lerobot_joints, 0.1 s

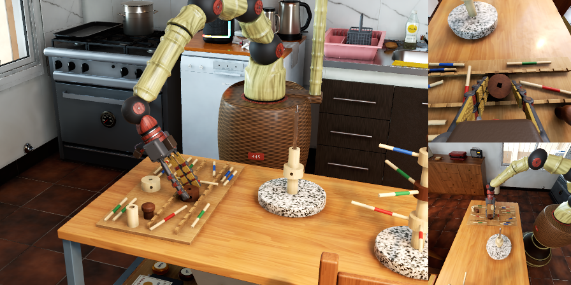R joints 25 39 33 62 38 63 -132, 680 -130 42, 6 57 -82, 100 -10 1, 54. Torso joints 180. Base. Camera 2093 287 795, -90 -21 -38, -23 97 0
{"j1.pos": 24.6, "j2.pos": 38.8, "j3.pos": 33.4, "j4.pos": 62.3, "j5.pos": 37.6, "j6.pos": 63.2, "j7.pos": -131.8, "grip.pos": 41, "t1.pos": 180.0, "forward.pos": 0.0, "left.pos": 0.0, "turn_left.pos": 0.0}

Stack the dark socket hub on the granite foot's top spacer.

{"j1.pos": 24.6, "j2.pos": 38.5, "j3.pos": 33.2, "j4.pos": 62.4, "j5.pos": 37.6, "j6.pos": 63.8, "j7.pos": -131.5, "grip.pos": 34, "t1.pos": 180.0, "forward.pos": 0.1, "left.pos": -0.2, "turn_left.pos": 0.0}
